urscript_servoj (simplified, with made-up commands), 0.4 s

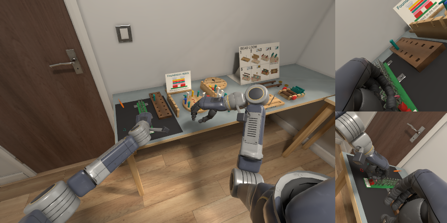R joints 42 41 -8 93 67 -106 -48, 493 -293 172, 22 27 -94, 60 72 35, 14, tips 15 32 124, 21 62 126, 3 62 125, -13 62 122, -27 64 110. L joints -2 54 -67 61 -3 -48 62, 658 -100 37, 41 -11 -90, -87 23 -43, 0, tips 18 -40 106, 19 -50 108, 7 -45 63, -10 -43 56, -22 -42 51. Torso joints 467. Base. Camera 114 -28 597, 72 -24 -65, -32 -95 0
right: servoj([0.7395, 0.7144, -0.1402, 1.6251, 1.1746, -1.8545, -0.8445])
right: rq_move(217)
right: set_thumb([0.015, 0.032, 0.124])
right: set_index([0.021, 0.062, 0.126])
right: set_middle([0.003, 0.062, 0.125])
right: set_ring([-0.013, 0.062, 0.122])
right: set_little([-0.027, 0.064, 0.110])
left: servoj([-0.0304, 0.9442, -1.1714, 1.0729, -0.0561, -0.8335, 1.0830])
left: rq_move(255)
left: set_thumb([0.018, -0.040, 0.106])
left: set_index([0.019, -0.050, 0.108])
left: set_middle([0.007, -0.045, 0.063])
left: set_ring([-0.010, -0.043, 0.056])
left: set_little([-0.022, -0.042, 0.051])
set_torso([0.467])
set_base([0.000, 0.000, 0.0000])

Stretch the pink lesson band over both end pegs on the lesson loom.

right: set_thumb([0.015, 0.033, 0.124])
right: set_index([0.021, 0.061, 0.126])
right: set_middle([0.003, 0.061, 0.125])
right: set_little([-0.027, 0.063, 0.109])
left: servoj([-0.0082, 0.9260, -1.1766, 1.1057, -0.0657, -0.8434, 1.0792])
left: rq_move(254)
left: set_thumb([0.018, -0.046, 0.103])
left: set_index([0.020, -0.044, 0.104])
left: set_ring([-0.010, -0.042, 0.056])
set_base([0.000, 0.000, 0.0001])
